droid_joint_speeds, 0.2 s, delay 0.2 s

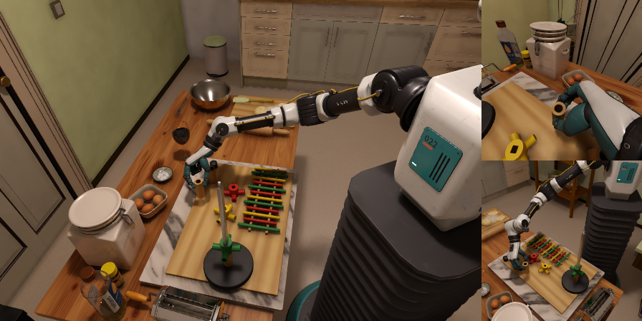R joints 5 51 74 83 -47 2, 462 -498 879, 14 53 -84, 96 -29 -2, 23, tips 15 26 124, 24 63 126, 7 64 125, -10 42 56, -22 42 51. Torso joints 432. Base. Camera 573 282 1712, -24 -69 -69, -93 36 -3

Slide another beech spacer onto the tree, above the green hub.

[-0.21, 0.39, 0.86, -0.34, -0.19, 0.95, 0.92, 0.000, 0.000, 0.000, 0.000, 0.000, 0.000, 0.000, 0.000, 0.000, 0.000, 0.000, 0.000, 0.000, 0.000, 0.000, 0.000, 0.000, 0.000, 0.00]
